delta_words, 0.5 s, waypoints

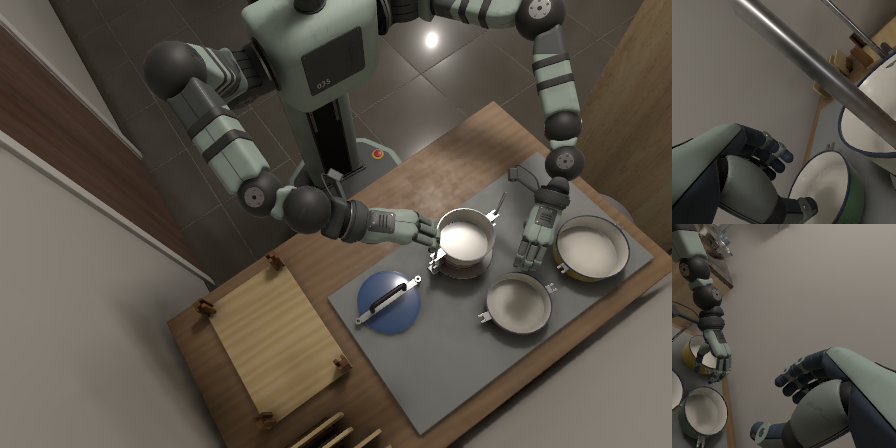R 38 686 267, 40 91 -4, 91 -41 -10, 40, tips 13 13 104, 17 66 105, 3 66 105, -10 66 103. L 263 905 302, -18 90 -40, 36 44 82, 39, tips 13 -14 105, 18 -65 105, 3 -65 105, -10 -65 103. Base. Camera 1031, -13 91 40, 99 14 0

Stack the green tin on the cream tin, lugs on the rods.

R right 0 open 1t500501500i500500500m500500500r500500500 L right 10 down 43 near 10 cw 5 open 1t500499500i500500500m500500500r500501500 B500500500
